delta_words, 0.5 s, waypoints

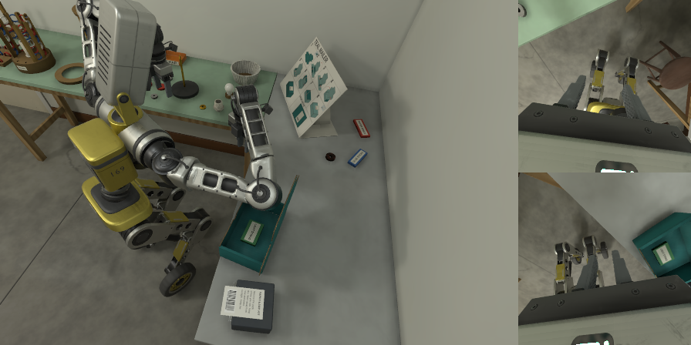R -3 708 666, 0 100 0, 69 0 -72, 26. L -318 667 903, 0 100 0, 70 0 -71, 63. Base. Camera 907, 6 79 61, 100 -7 0

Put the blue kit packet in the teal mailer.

R right 0 L right 0 B506500506
